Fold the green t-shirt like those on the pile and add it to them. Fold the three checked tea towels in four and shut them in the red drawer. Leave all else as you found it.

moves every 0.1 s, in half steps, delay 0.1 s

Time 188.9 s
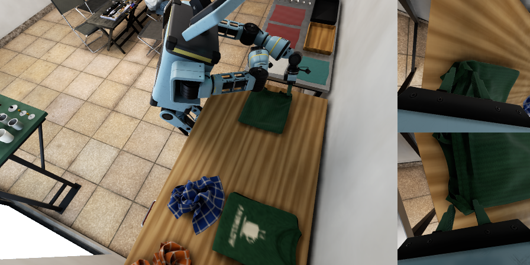C560 R584754489515593467464474410042e562685433 L630754468502590457466460415038e563688529

R494438508513500499509e510462475 L500468517516500494509e507468525
R491424506513502499500e510460473 L495440514517500493500e507448527
R486426502514502501504e509466470 L488430513519500494506
R482436494512500501500 L487428508518500496500
R478448482509500504503 L486440499516500499505
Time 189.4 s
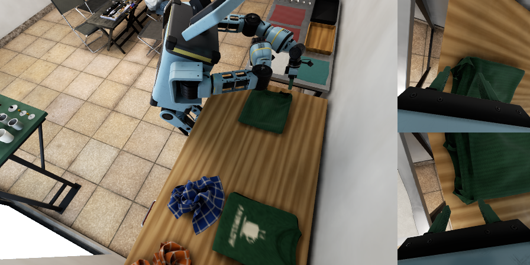C560 R583737492516597480464487408065e564676427 L630742474508595471464475410062e565676536

R477450471508502506500 L483444490513500499500
R473452458508502506504 L480448480513502499504
R469458448509500504500 L477454471513502499500
R467464439508500503503 L474458461512500501504
R466468434506500505500e496486423 L472462457512500501500
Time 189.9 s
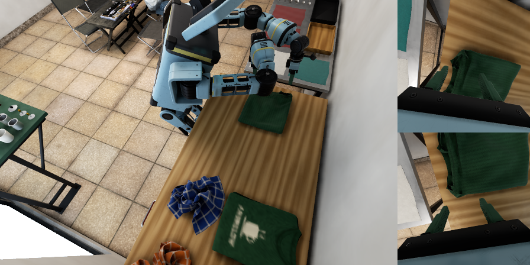C560 R575724483512599489464494407072e566672412 L625727470509598484463488408071e565665533

R466474431506500505503e492486423 L471466455512500501503
R466480431506500505500 L472470453510500503500
R468486435506502505500 L472474453509502501500e487480449
R472490440 L477480456507502500500e486480451
R477494454502500504500 L482486467506500499500e491490461
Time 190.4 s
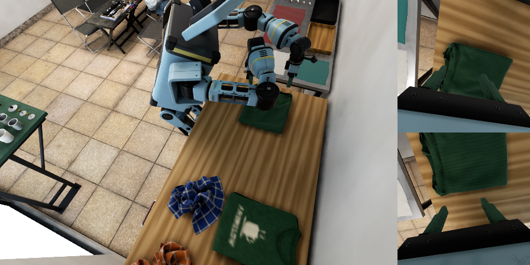C560 R566717464509599496463500407078e563670390 L617718458508599494463497407078e563659520

R489498477 L492494484
R498500496500500500503 L500500497502500501503
hold
hold
hold
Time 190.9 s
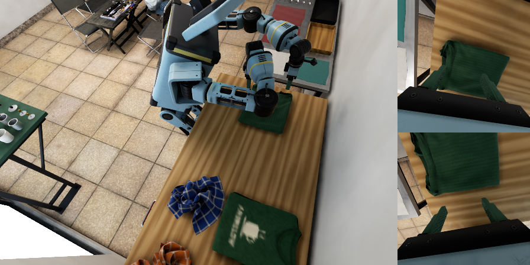C560 R563716458509600497463500407081e561670383 L615716453508600497463500407081e561658514

hold
hold
hold
B499497495
B498491484
B496484471
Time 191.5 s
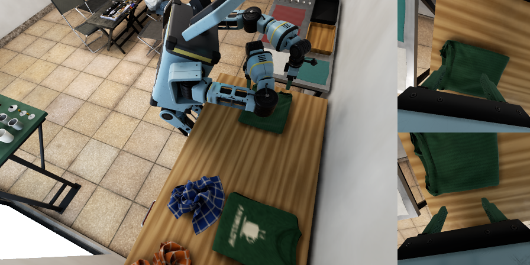C560 R563716457508600497463500407081e561670382 L615716453508600497463500407081e561658513

B494478459
B493473450
L498498499 B492469444
B492468443
B492469443
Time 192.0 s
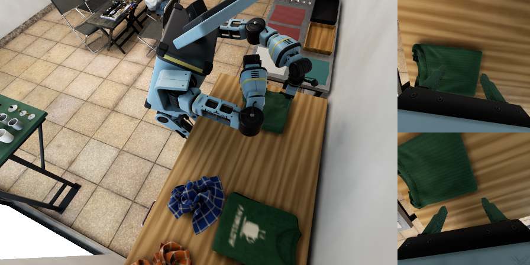C560 R555716429508600495448500414081e541670356 L606716416507600496448500414081e563658485

R500500500 B492471447
B493475453
B495480463
B497487475
B498494488
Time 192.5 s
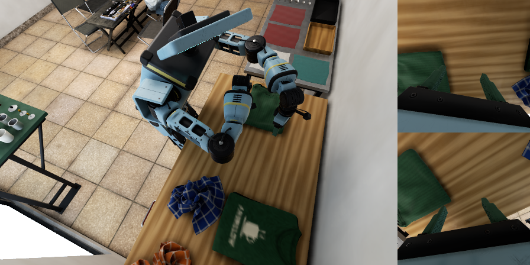C560 R540716399507600494433501426081e512670330 L587716376506600495433500426081e558658452

hold
hold
hold
hold
hold
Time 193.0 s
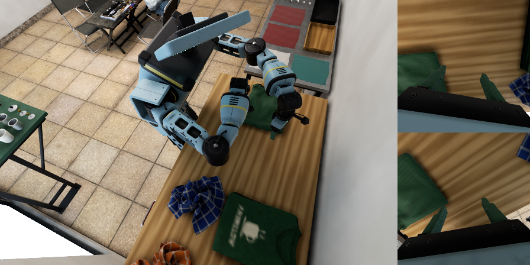C560 R538716396507600494432500427081e509670328 L585716373506600494431500427081e558658449

hold
hold
R521510515501494498496 L519512514501494498496
R542522530504488498492 L539526528504486495491
R557536541505482496500 L551540542503480492500
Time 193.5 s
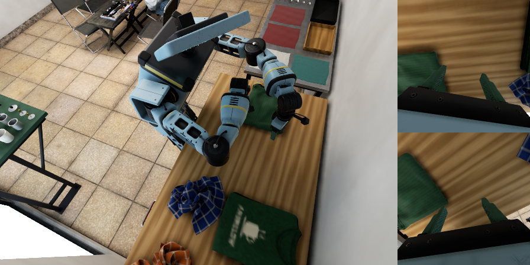C560 R540717397507600495433501426080e510670329 L586717374507600495433501426077e558658450

R560542546505480494494 L555546547504478491495
R551550549507478493500 L550554553504478491500
R544556549507476493497 L542558555504476491497e523514534
R531564549507478493500 L528564557504478491500e523510536
R518568547507480493500 L516566556506482492500
